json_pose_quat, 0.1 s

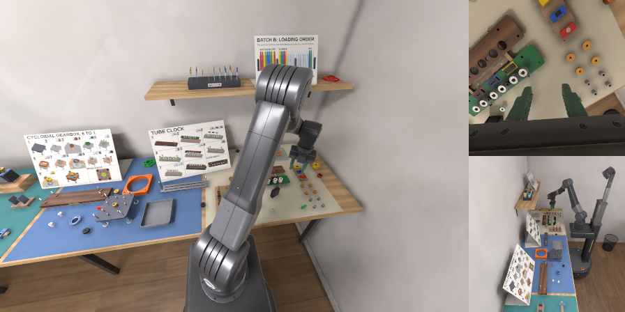R 416 -411 147, -1 0 -100, -54 -84 0, 46. Base. Head -9 41. Camera -86 -15 723, 74 -11 -66, -15 -99 0
{"arm": {"position": [0.416, -0.411, 0.147], "rotation": [0.001, -0.960, 0.281, 0.003], "gripper": 0.046}, "base": [0.000, 0.000, 0.000], "head": [-0.149, 0.722]}

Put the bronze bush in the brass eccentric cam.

{"arm": {"position": [0.428, -0.455, 0.135], "rotation": [0.002, -0.954, 0.298, 0.000]}}
